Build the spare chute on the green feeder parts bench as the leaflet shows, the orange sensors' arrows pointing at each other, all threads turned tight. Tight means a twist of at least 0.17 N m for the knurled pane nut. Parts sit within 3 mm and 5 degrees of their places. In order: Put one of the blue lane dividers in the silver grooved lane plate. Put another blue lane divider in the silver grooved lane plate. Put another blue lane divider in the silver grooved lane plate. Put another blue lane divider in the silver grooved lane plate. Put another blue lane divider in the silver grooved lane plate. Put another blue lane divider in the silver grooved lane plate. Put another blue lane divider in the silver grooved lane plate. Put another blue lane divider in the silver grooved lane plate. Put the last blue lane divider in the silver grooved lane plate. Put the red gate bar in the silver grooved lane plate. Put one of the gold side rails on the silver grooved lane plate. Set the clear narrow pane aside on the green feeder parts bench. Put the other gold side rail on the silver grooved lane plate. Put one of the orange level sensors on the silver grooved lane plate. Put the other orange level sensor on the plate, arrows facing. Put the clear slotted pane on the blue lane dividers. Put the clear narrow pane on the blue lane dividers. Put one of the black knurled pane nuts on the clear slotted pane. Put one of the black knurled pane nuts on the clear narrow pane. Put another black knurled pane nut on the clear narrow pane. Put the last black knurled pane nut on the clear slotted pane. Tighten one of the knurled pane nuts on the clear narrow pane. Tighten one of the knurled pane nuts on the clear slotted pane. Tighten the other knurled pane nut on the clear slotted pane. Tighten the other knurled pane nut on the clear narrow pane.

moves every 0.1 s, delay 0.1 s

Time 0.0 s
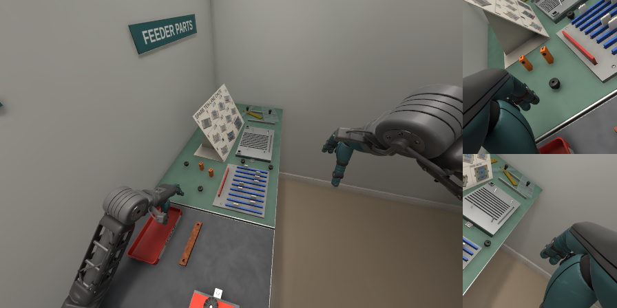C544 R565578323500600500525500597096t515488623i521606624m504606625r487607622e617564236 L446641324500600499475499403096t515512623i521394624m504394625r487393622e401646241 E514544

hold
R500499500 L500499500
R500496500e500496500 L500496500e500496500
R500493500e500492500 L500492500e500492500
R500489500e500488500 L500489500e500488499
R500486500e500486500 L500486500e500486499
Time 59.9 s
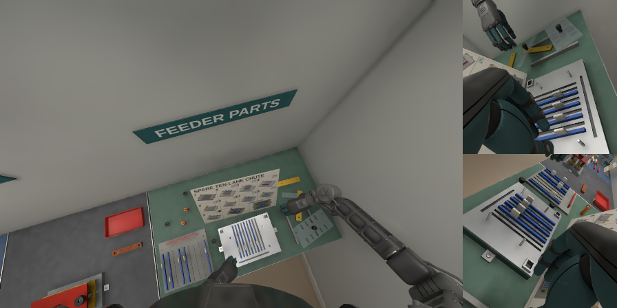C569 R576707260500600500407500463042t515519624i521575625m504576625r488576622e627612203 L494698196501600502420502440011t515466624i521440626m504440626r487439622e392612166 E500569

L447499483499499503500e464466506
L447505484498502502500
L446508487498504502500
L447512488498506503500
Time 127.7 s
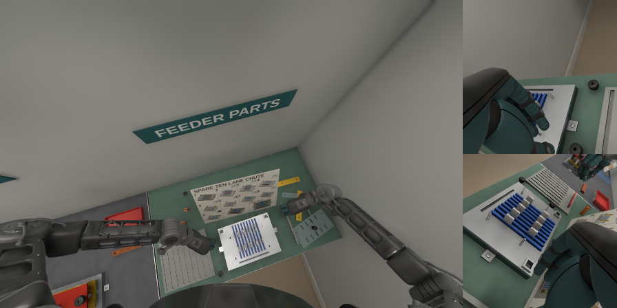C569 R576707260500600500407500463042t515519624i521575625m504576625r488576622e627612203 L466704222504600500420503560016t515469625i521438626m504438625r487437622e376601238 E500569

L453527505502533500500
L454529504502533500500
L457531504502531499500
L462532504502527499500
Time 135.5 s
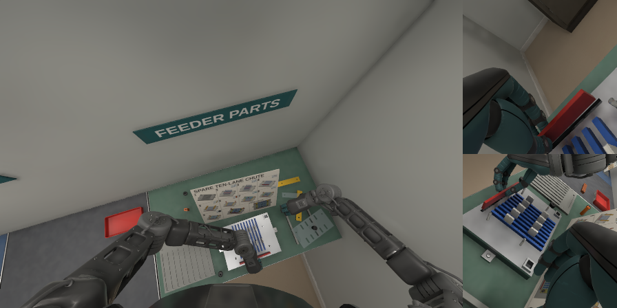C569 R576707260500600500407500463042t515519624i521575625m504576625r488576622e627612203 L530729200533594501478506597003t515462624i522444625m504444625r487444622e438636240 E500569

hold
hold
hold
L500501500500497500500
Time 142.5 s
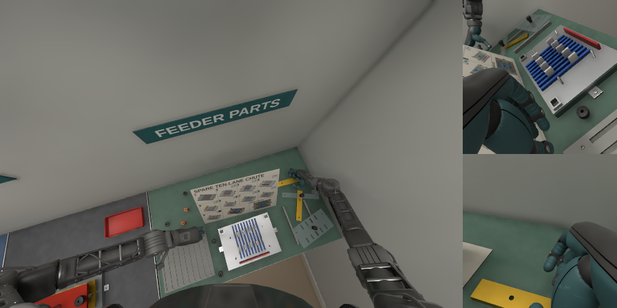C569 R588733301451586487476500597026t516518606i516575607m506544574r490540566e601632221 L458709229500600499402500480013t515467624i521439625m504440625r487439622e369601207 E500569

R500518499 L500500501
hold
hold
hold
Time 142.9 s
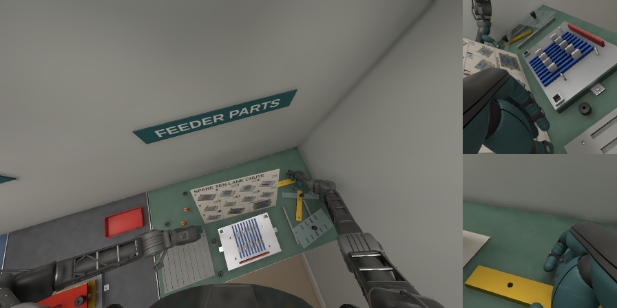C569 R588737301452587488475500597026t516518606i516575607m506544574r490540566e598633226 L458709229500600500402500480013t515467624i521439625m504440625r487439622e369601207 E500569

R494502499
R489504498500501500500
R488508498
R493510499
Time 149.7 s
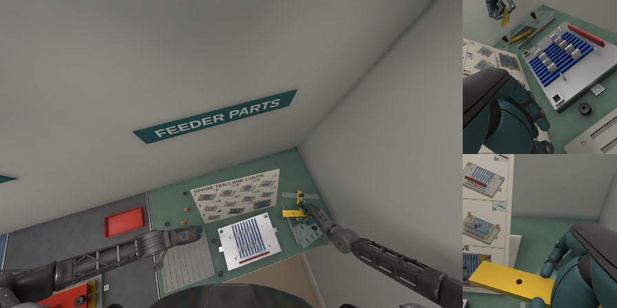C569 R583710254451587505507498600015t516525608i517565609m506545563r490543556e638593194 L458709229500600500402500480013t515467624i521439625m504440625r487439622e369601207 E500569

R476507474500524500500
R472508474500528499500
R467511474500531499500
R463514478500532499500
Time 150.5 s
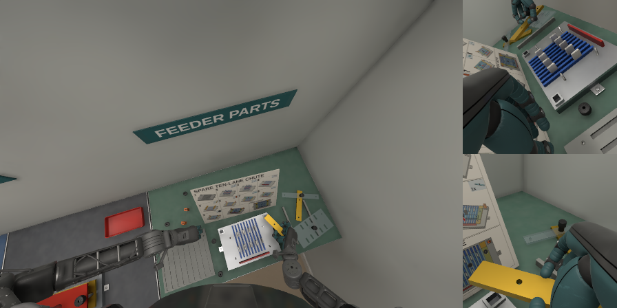C569 R557721237472588539580499560015t516525608i517565609m506545563r490543556e602618162 L458709229500600500402500480013t515467624i521439625m504440625r487439622e369601207 E500569

R466517488500528500500
R475520491500521500500
R486518495500512500500
R495510498500505500500
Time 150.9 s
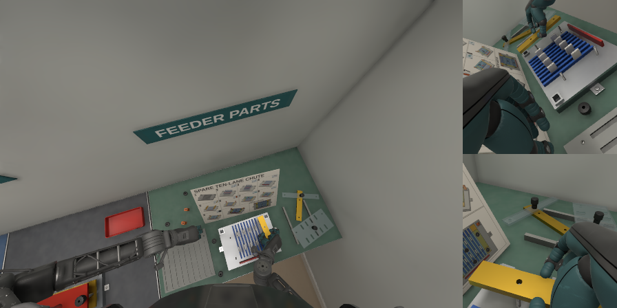C569 R542732234485587546595499533015t516525608i517565609m506545563r490543556e576630161 L454713229500600500402500479013t515467624i521439625m504440625r487439622e366605206 E500569

hold
hold
hold
R502500500500501501500
R503501501501503501500
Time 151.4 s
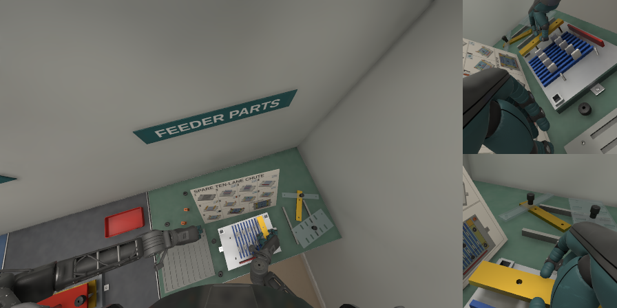C569 R546729234486587547595499531015t516525608i517565609m506545563r490543556e579626160 L458709229500600500402500480013t515467624i521439625m504440625r487439622e369601207 E500569

hold
hold
hold
R500501500
R500502500
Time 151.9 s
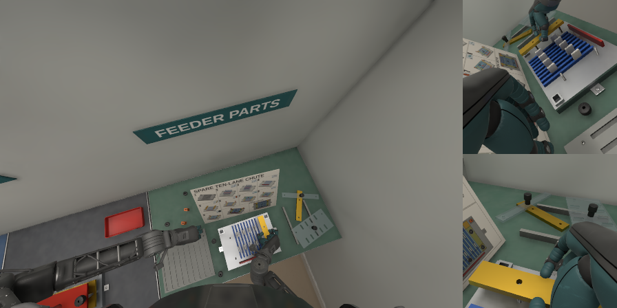C569 R547729234486587548596499529015t516525608i517565609m506545563r490543556e578627161 L458709229500600500402500480013t515467624i521439625m504440625r487439622e369601207 E500569

R500502501
R500502500
R500503500
R500504500
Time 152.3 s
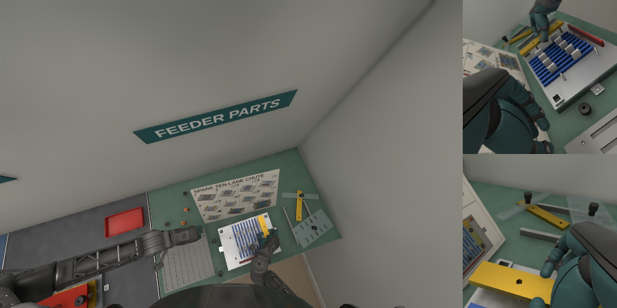C569 R547730234486587548596499529015t516525607i517565609m506545563r490543556e578627161 L458709229500600500402500480013t515467624i521439625m504440625r487439622e369601207 E500569

R500507500
R500510500
R500513500
R499512500
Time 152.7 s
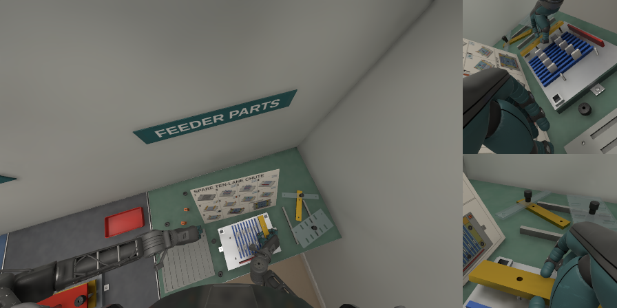C569 R547732234486587548596499529014t518526605i517565608m506545563r490543556e577628162 L458709229500600500402500480013t515467624i521439625m504440625r487439622e369601207 E500569

R500510500
hold
Rt500502499i501495499
hold
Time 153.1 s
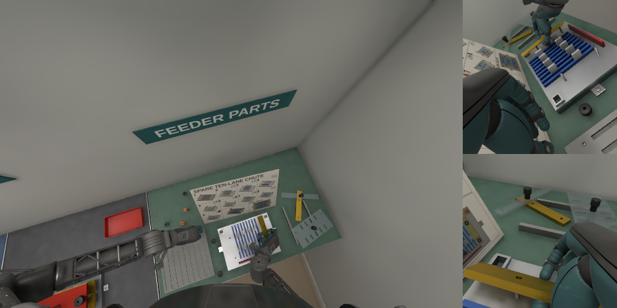C569 R548734235487587547596499529010t515528605i518560606m506545563r490543554e577629163 L458709229500600500402500480013t515467624i521439625m504440625r487439622e369601207 E500569

Rt501501500i501496499
Rt500500499i500499500r500500501
R496503498t500499500i500501500r500500501
Rt499496500i499503500r500500501
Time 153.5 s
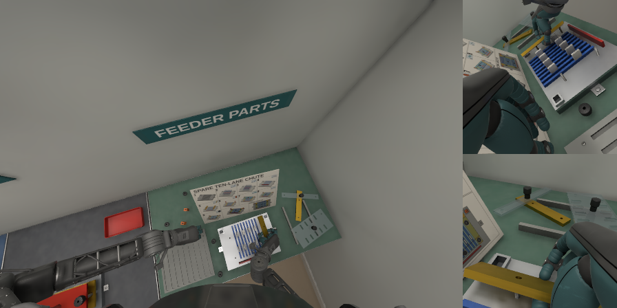C569 R548734235487587547596499529010t515527606i519560606m506545563r490543554e577629163 L458709229500600500402500480013t515467624i521439625m504440625r487439622e369601207 E500569

R497502499t499494501i499505500r500500501
Rt500490501i498514501m500499505r500499502
Rt501495500m500498507r500498506
Rt502499499i499508501m500499507r500497512
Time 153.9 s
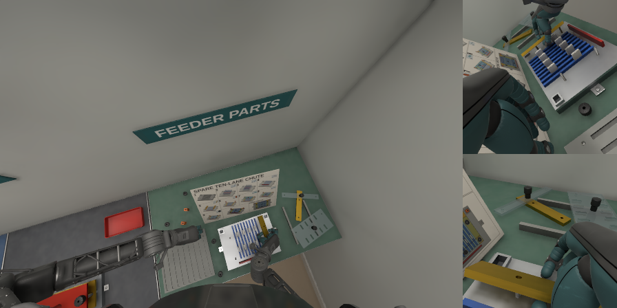C569 R548734235487587547596499529024t514519607i517570606m506544566r490543554e577629163 L458709229500600500402500480013t515467624i521439625m504440625r487439622e369601207 E500569

Ri500502501m500498505
Rt501501500i500500501m500500505r499497511
Rt502500500m500500504r499499511
Rt502501500m500502503r499500510
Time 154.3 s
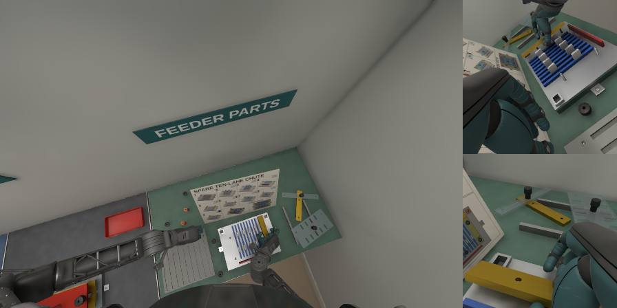C569 R547734234487588546596499529025t516519606i517575608m506542573r490539564e577629163 L458709229500600500402500480013t515467624i521439625m504440625r487439622e369601207 E500569

Rt501501500m500501501r500502506
Rt499500500r500501498
Rr501500495
R500494500e505499499
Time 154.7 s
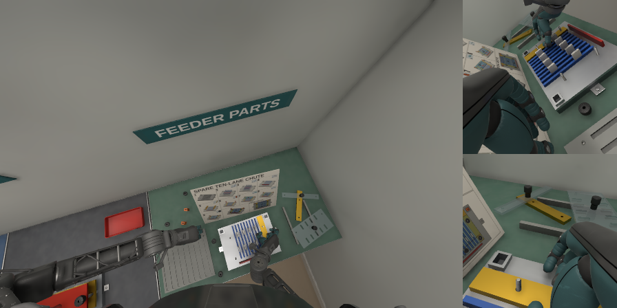C569 R547735234486587547596499529025t517519606i517575608m506543575r490540570e576629163 L458709229500600500402500480013t515467624i521439625m504440625r487439622e369601207 E500569

R500485500
R500476500r500500499
R500470499
R500469500
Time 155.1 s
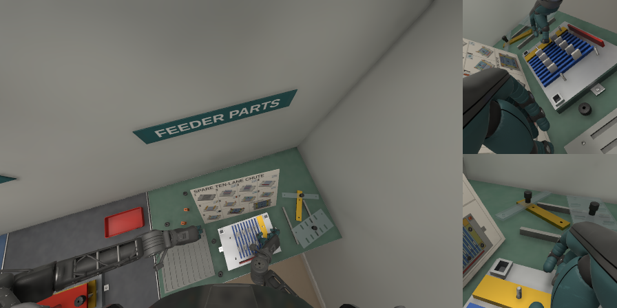C569 R547727234486587547596499529025t516519606i517575608m506543575r490540567e580625159 L458709229500600500402500480013t515467624i521439625m504440625r487439622e369601207 E500569

R500472501
R500480501
R500491500
R500498500
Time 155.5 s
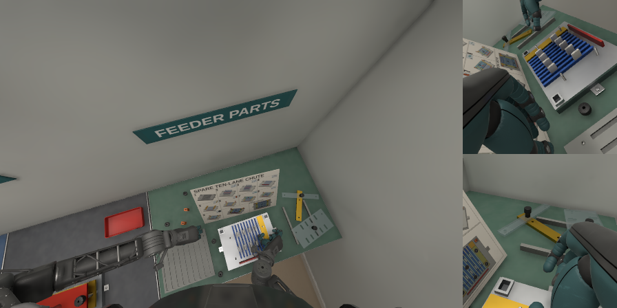C569 R547717234486587547596499529025t516519606i517575608m506543575r490540566e582622155 L458709229500600500402500480013t515467624i521439625m504440625r487439622e369601207 E500569

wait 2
Rt500500501i500501502
Rt501496508i500507510m499501511
Rt503486515i502519516m499509531
Rt499475515i504526513m499538546
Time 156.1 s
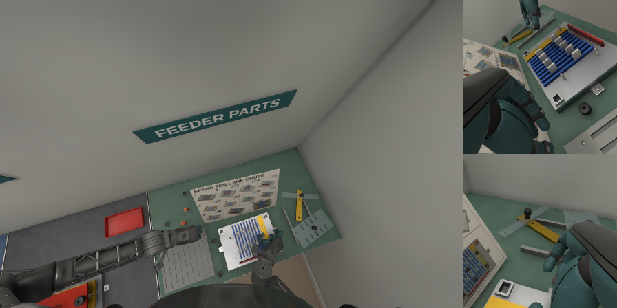C569 R547717234487587548596499529031t517516612i516580616m505543582r490540566e582622155 L458709229500600500402500480013t515467624i521439625m504440625r487439622e369601207 E500569

Rt499475508i507521505m501559536
Ri505509500m501544516
Rt499493499i503502499m501527501
hold
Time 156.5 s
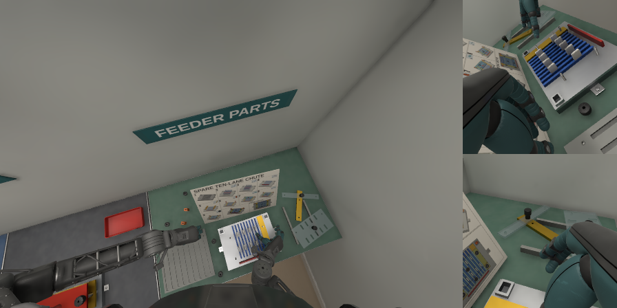C569 R547717234486587548596499529096t516489624i523605624m506598626r490540566e582622155 L458709229500600500402500480013t515467624i521439625m504440625r487439622e369601207 E500569

Rm500506500
hold
R503499503499501500500t499511501i500491500m500487500
R509498508498504500500m500488500
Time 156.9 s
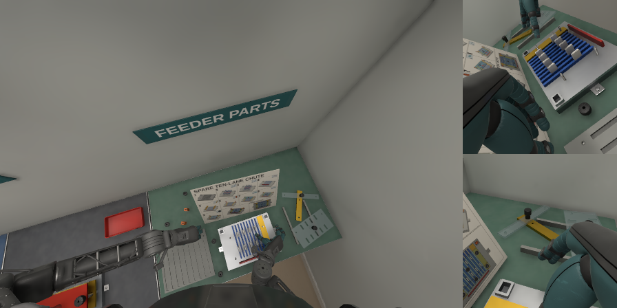C569 R547717235487587547596499528096t516488623i523601626m506606625r490540566e582622156 L458709229500600500402500480013t515467624i521439625m504440625r487439622e369601207 E500569

R516497515496507499500t500514501i500491499m500488500
R523496522494509499500t500512500i501492499m500488500e499506507
R527496526492510499500t500512500i501489500m500488500e499508510
R529496527492510498500t500512500i500488500m500488500e498510512
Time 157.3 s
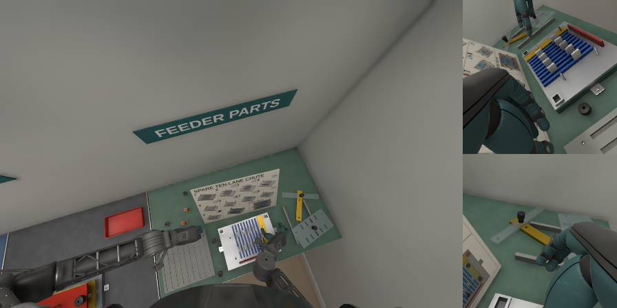C569 R555716241492590543598500518067t515506625i524588625m506587625r490540566e582624158 L458709229500600500402500480013t515467624i521439625m504440625r487439622e369601207 E500569

R529497526492510498500t500511500i500488500m500488500
R530497526492509499500t500510500i500490500m500490500
R531498526492508500500t500503500i500495500m500495500
R531499525492507500500t500503500i500497500m500497500
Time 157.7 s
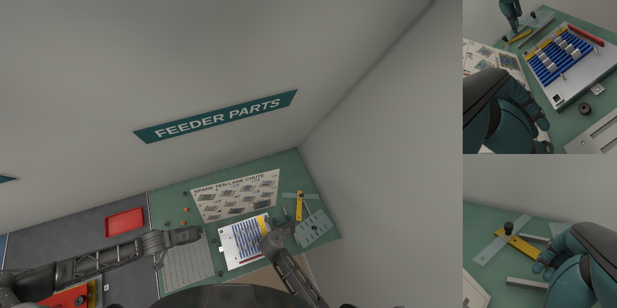C569 R568715252498595532600500505039t515519625i524573626m506573625r490540566e581628164 L458709229500600500402500480013t515467624i521439625m504440625r487439622e369601207 E500569

R531500525492506499500t500500499m500499500
R532501524491505499500t500505499i500496499m500497499r500500499
R532502524491505500500t500502500i500499500m501500500
R533504523491504500500t500504500i500498500m500498500
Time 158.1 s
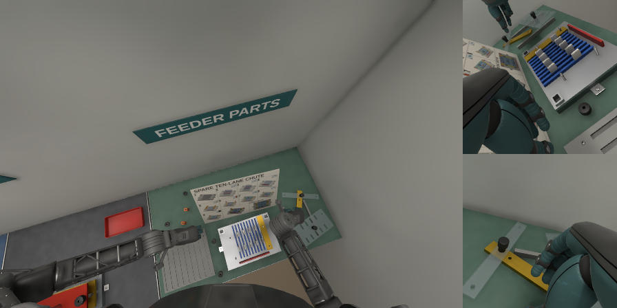C569 R581715261501598520600500497033t515522624i524570625m506570625r490540566e582633174 L458709229500600500402500480013t515467624i521439625m504440625r487439622e369601207 E500569

R533505523492503500500t500500501i500502500m500501500
R534506522491501500500m500501500r500500501e498510525
R533507521491500501500t500499500e497509525
R531509519492500501500e494509526
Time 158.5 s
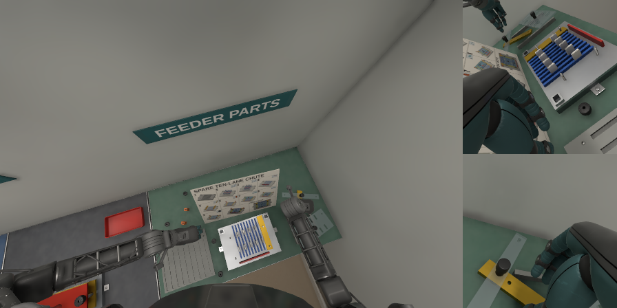C569 R595718270500600508600500493034t515523625i524571625m506571625r490540566e582637185 L458709229500600500402500480013t515467624i521439625m504440625r487439622e369601207 E500569

R527512515494500500500e494507523
R515516509496500500500
R505514503
R502507501
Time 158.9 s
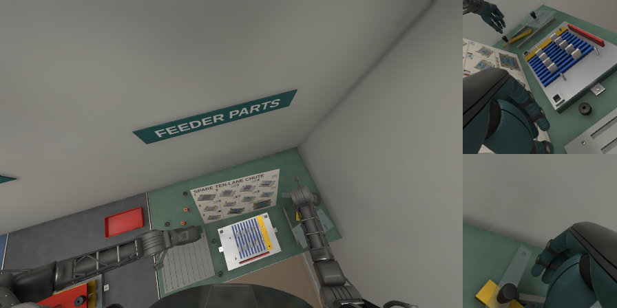C569 R603723275499600499600501493034t515523624i524572625m506571625r490540566e580640192 L458709229500600500402500480013t515467624i521439625m504440625r487439622e369601207 E500569

hold
hold
hold
R499504506
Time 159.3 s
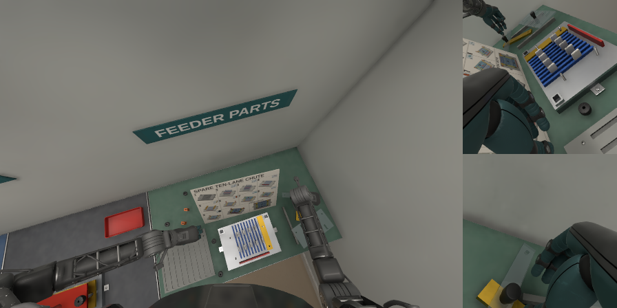C569 R604724275500600500600500493034t515523624i524572625m506571625r490540566e580640192 L458709229500600500402500480013t515467624i521439625m504440625r487439622e369601207 E500569

R499508512
R498512514
R499513509
R499514504
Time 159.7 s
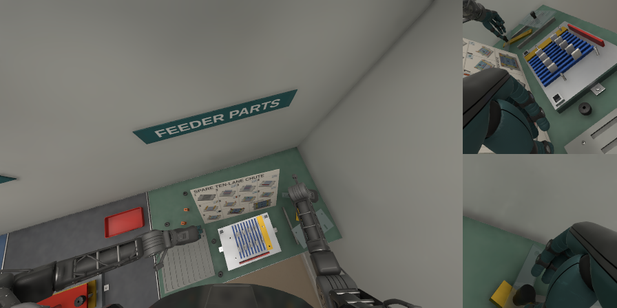C569 R603729280500600500600500493034t515523624i524572625m506571625r490540566e579641198 L458709229500600500402500480013t515467624i521439625m504440625r487439622e369601207 E500569

R499512502
R499508501
hold
hold
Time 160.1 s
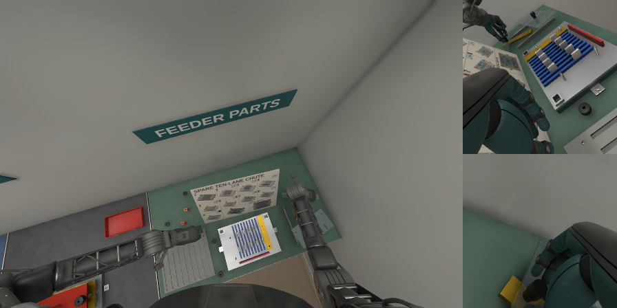C569 R603732280500600500600500493034t515523624i524572625m506571625r490540566e578641201 L458709229500600500402500480013t515467624i521439625m504440625r487439622e369601207 E500569

hold
Rt500512500i500489500m500489500
Rm500488500
Rt500510500i500489500m500490500
Rt500503499i499499500m500499499r500500499
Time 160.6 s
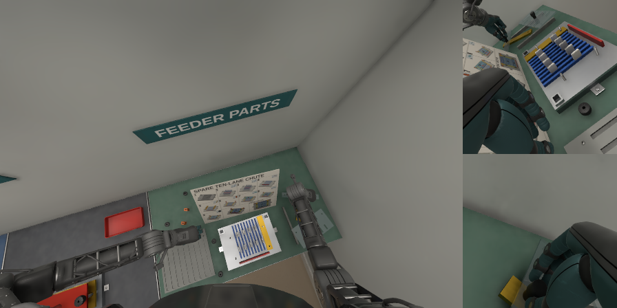C569 R603732280500600500600500493016t515531625i524562626m507562626r490540566e578641201 L458709229500600500402500480013t515467624i521439625m504440625r487439622e369601207 E500569

Rt501510496i499498498m499497497r500500497
Rt502518493i498495497m499494496
R500495500i499493497r500500497
R500487500t501515495i499491498m500492497r500500497
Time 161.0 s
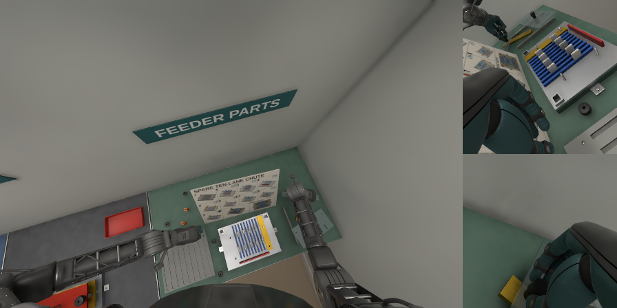C569 R603731280500600500600500494014t516534623i524563625m506563625r490540563e578641200 L458709229500600500402500480013t515467624i521439625m504440625r487439622e369601207 E500569

R501478500m500491497r500500497
R500469500t500508498i499494499m500494498r500500497
R500465501r500500497
R500468500t500511497i499494498m500494498r500501497
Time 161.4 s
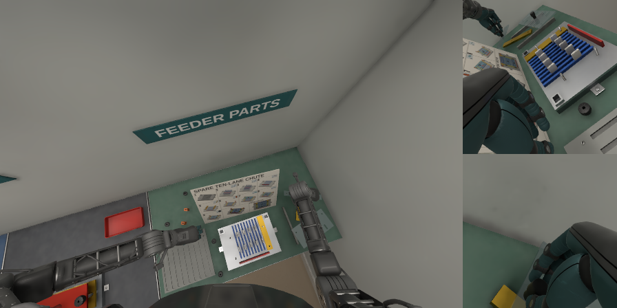C569 R603720280500600500600500494015t515533624i524562625m506562625r490540559e579640195 L458709229500600500402500480013t515467624i521439625m504440625r487439622e369601207 E500569

R500478500t501514495i499493497m500493497
R500490500t501516495m500492497
Rr500501499
hold
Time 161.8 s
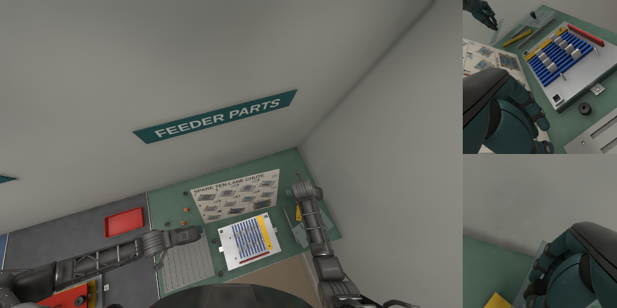C569 R603714280500600500600500493014t515533624i524562625m506562625r490541557e580640194 L458709229500600500402500480013t515467624i521439625m504440625r487439622e369601207 E500569

Rr500501499
R501500502500503500500
R503499505500508500500r499501499e498502512
R505499509500513500500
R507500511500516499500
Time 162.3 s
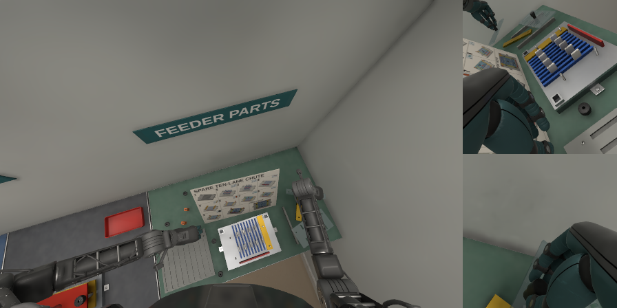C569 R604714282500600500599500486014t515533624i524562625m506562625r490543556e579641198 L458709229500600500402500480013t515467624i521439625m504440625r487439622e369601207 E500569

R507500512500517499500
R506500512500518500500
R507500511500518500500
R507500511501518499500
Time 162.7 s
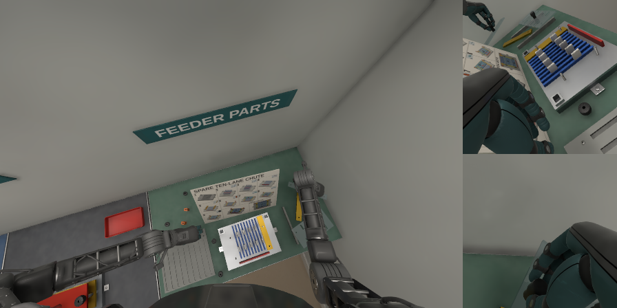C569 R607714287500600500592500462014t515533624i524562625m506562625r489543556e575642209 L458709229500600500402500480013t515467624i521439625m504440625r487439622e369601207 E500569

R507500511501518499500
R507500511500518500500
R507502512500517500500
R507505511501517500500
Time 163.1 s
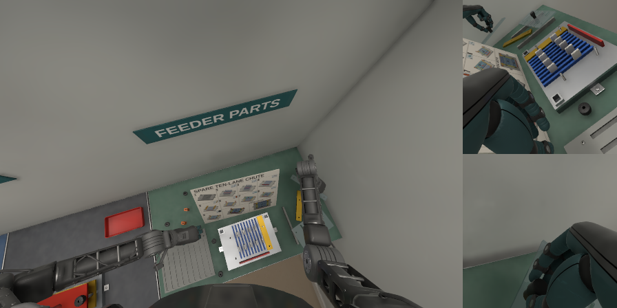C569 R610715291500600500580500439014t515533624i524562625m506562625r489543556e572641222 L458709229500600500402500480013t515467624i521439625m504440625r487439622e369601207 E500569

R505513508501514500500
R504522505501509500500
R502527502501504500500e505495517
R501526500
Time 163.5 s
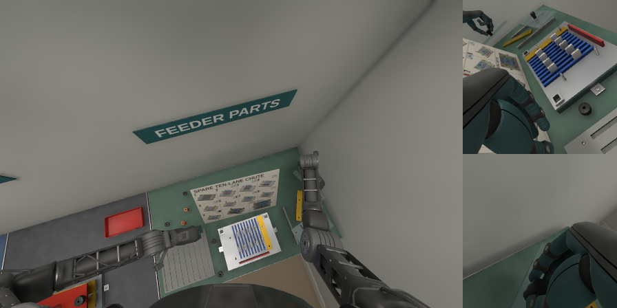C569 R611721294500600501568501427014t515533624i524562625m506562625r489543556e573638231 L458709229500600500402500480013t515467624i521439625m504440625r487439622e369601207 E500569

R501518499
R500509499
hold
hold
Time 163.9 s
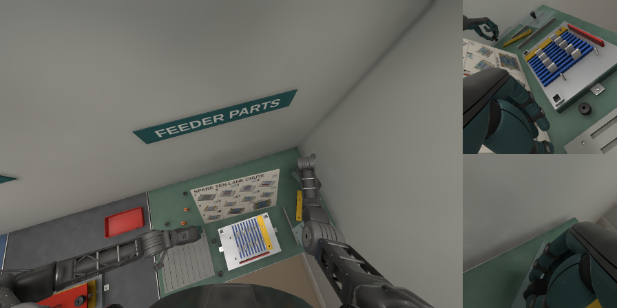C569 R612728294501600502568501426014t515533624i524562625m506562625r489543556e573637234 L458709229500600500402500480013t515467624i521439625m504440625r487439622e369601207 E500569

Rt500515495
R500503501
R500508501
R500511501499500500500
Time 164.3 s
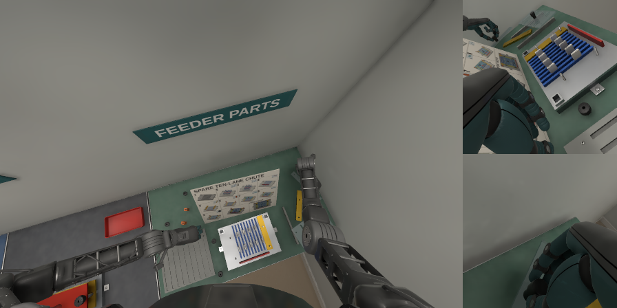C569 R612729295501600502568501426014t515533624i524562625m506562625r489543556e574637235 L458709229500600500402500480013t515467624i521439625m504440625r487439622e369601207 E500569

R500513500
R500510501499500500500
hold
hold
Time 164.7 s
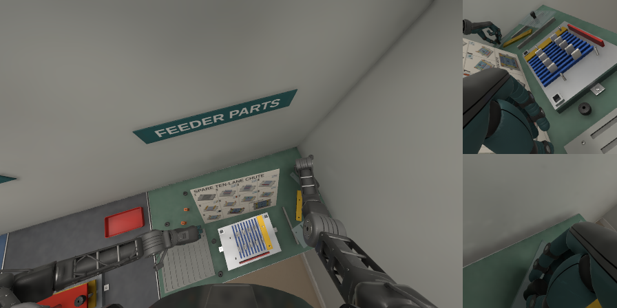C569 R612733295501600500568500426014t515533624i524562625m506562625r489543556e574635240 L458709229500600500402500480013t515467624i521439625m504440625r487439622e369601207 E500569

hold
hold
R500501500
R500502500
R500503500
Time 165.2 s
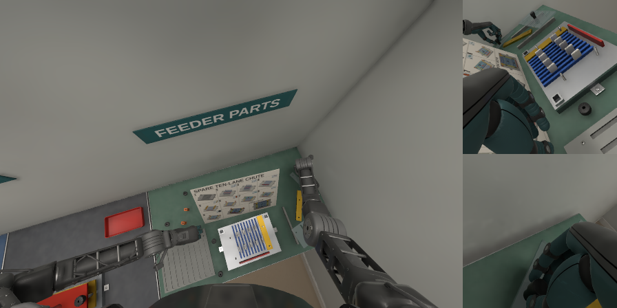C569 R612734294501600500568500426014t515533624i524562625m506562625r489543556e574635240 L458709229500600500402500480013t515467624i521439625m504440625r487439622e369601207 E500569

R500504500
R500504500
R500504500
R500500500
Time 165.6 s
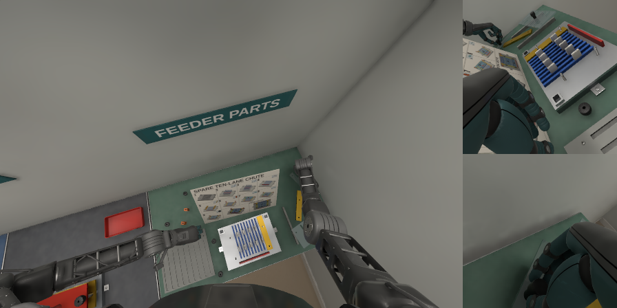C569 R612735295501600500568500426014t515533624i524562624m506562625r489543556e574634242 L458709229500600500402500480013t515467624i521439625m504440625r487439622e369601207 E500569

hold
R499500499
hold
hold
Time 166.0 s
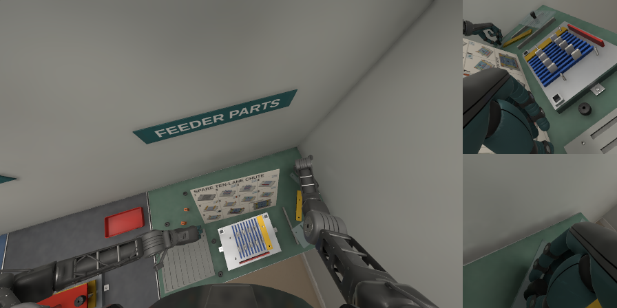C569 R612735295501600500568500426014t515533624i524562624m506562625r489543556e574634241 L458709229500600500402500480013t515467624i521439625m504440625r487439622e369601207 E500569

hold
Rt500512496i499494498m500493497
Rt500505499i499498500m500497499
Rt500499500i500501500m500501500
Rt500497500i500503500m500503500
Rt500496500i500505500m500505500
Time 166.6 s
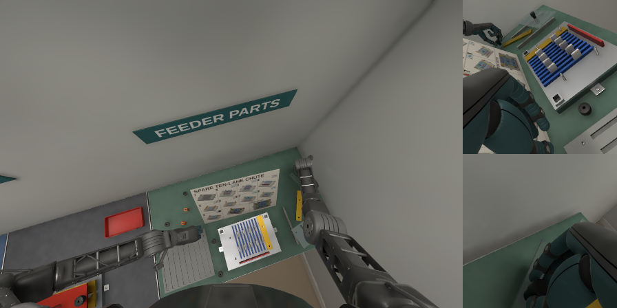C569 R612735295501600500568500426017t515531624i524563625m506564625r489543556e574634241 L458709229500600500402500480013t515467624i521439625m504440625r487439622e369601207 E500569

Rt500491500i500509500m500508500r500498504
Ri500505500m500506500r501497506
Ri500503500r501498507
Rr500500506
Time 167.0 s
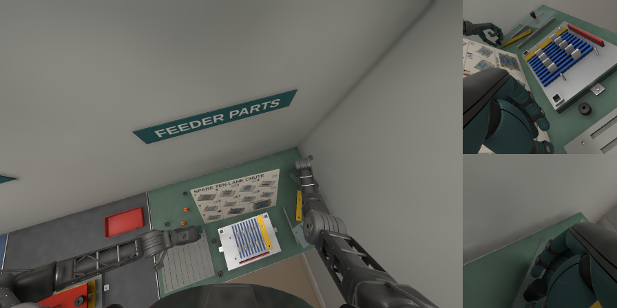C569 R611735294501600500568500426034t514523624i524571625m506571625r490540561e574634241 L458709229500600500402500480013t515467624i521439625m504440625r487439622e369601207 E500569

hold
Rr500500502
Rr500500501
hold
R500499500
R500491500
